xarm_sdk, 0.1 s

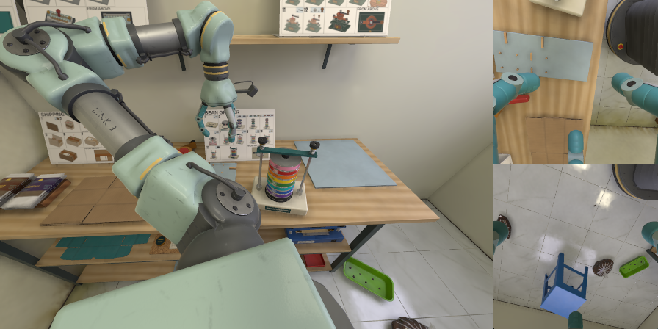R 280 -518 321, 1 0 -100, 42 91 0, 140, tips 0 -79 146, 67 39 146, -68 39 147. L 100 529 393, 0 0 -100, 33 -94 0, 80, tips 0 48 146, 41 -24 146, -42 -24 147. Base. Head 74 41. Camera 45 81 646, 21 73 -65, 96 -28 0
right.set_servo_cartesian([280.4, -518.1, 320.7, 180.0, 0.3, 155.2])
right.set_gripper_position(836)
right.move_thumb(0.0, -78.5, 146.3)
right.move_index(67.0, 38.6, 146.3)
right.move_middle(-67.5, 38.7, 146.5)
left.set_servo_cartesian([100.5, 529.0, 393.2, 179.8, -0.2, 19.5])
left.set_gripper_position(477)
left.move_thumb(0.0, 47.8, 146.4)
left.move_index(41.3, -24.1, 146.5)
left.move_middle(-41.7, -24.0, 146.6)
base.move(0.0, 0.0, 0.0)
head.move(73.7, 40.9)

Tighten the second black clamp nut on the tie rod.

right.set_servo_cartesian([280.3, -517.8, 320.8, 180.0, 0.3, 155.2])
right.set_gripper_position(835)
right.move_thumb(0.0, -78.6, 146.9)
right.move_index(67.1, 38.7, 146.2)
right.move_middle(-67.6, 38.7, 146.9)
left.set_servo_cartesian([94.7, 530.7, 392.5, 180.0, 0.1, 19.6])
left.set_gripper_position(480)
left.move_thumb(0.0, 47.4, 146.3)
left.move_index(40.9, -24.1, 146.4)
left.move_middle(-42.1, -24.1, 146.6)
head.move(73.5, 40.9)
